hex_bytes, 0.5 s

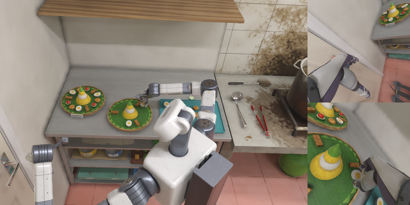R -18 1202 1269, 0 100 -1, -48 0 88, 17, tips 15 24 125, 15 69 126, 7 44 66, -10 41 59, -22 41 54. L -451 1023 669, 0 100 0, 72 0 -70, 96, tips 15 12 123, 21 -106 124, 4 -106 125, -13 -107 122, -28 -104 102. Base. Camera 1268, 3 68 73, 100 -4 0

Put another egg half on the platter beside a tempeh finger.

80680592B7F47E67E9F9B800800800800800800800800800800800800800800800800800800800800800000800800800800800800800800800800800800800800800800800800
